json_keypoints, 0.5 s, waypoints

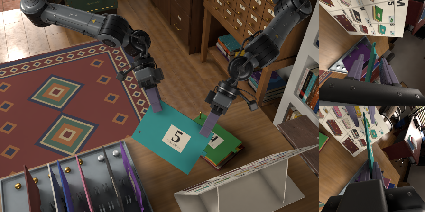R 585 -57 332, 71 28 -65, 70 -22 68, 9. L 656 84 300, 52 -48 -71, 71 -21 67, 41. Base. Camera 1271 -58 1081, -68 1 -73, 3 100 -2
{"right": {"points": [499.2, -90.1, 409.1, 574.3, -53.6, 321.7, 594.7, -60.0, 341.4]}, "left": {"points": [593.4, 141.9, 384.7, 677.5, 78.0, 320.3, 634.1, 90.6, 279.7]}, "base": [0.0, 0.0, 0.000]}

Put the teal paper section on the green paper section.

{"right": {"points": [499.1, -90.3, 409.3, 577.6, -54.5, 325.3, 591.6, -59.0, 338.9]}, "left": {"points": [604.4, 131.8, 369.3, 674.5, 72.1, 291.7, 659.8, 76.4, 277.8]}, "base": [0.0, 0.1, 0.000]}
